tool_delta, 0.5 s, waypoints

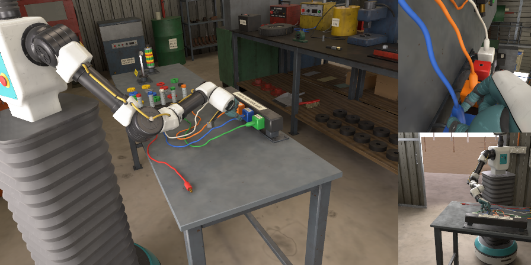R 123 537 1205, 67 66 33, -44 -1 90, 5, tips 26 37 122, 15 68 126, 6 45 63, -10 43 56, -22 42 50. Base. Camera 1474, -4 44 89, 100 9 0

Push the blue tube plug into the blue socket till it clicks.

R524507485509499506505t493493502i500499500m500499506r500497505l500498505 B500500500
